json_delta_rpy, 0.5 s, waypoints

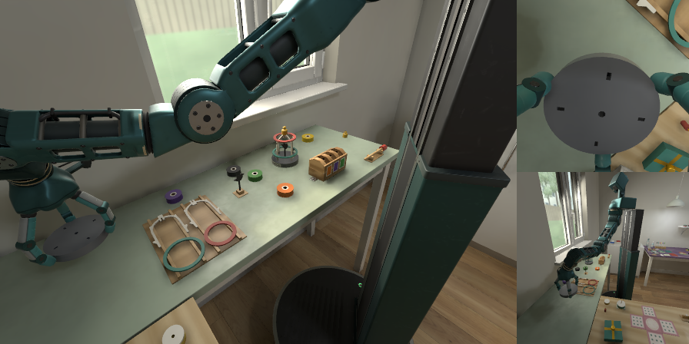R 555 343 150, 0 -1 -100, -91 41 -1, 102, tips 0 -60 152, 51 29 153, -51 30 152. Base. Camera 68 514 481, 33 -78 -53, -93 -35 -8

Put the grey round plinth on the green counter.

{"arm": {"position": {"x": -0.2, "y": -0.2, "z": -78.9}, "grip": 0.59, "thumb": {"thumb_x": 0.0, "thumb_y": 33.3, "thumb_z": -4.9}, "index": {"index_x": -43.0, "index_y": -23.0, "index_z": -12.0}, "middle": {"middle_x": 43.5, "middle_y": -25.1, "middle_z": -11.9}}, "base": {"forward": -0.1, "left": 0.0, "turn_left": 0.0}}
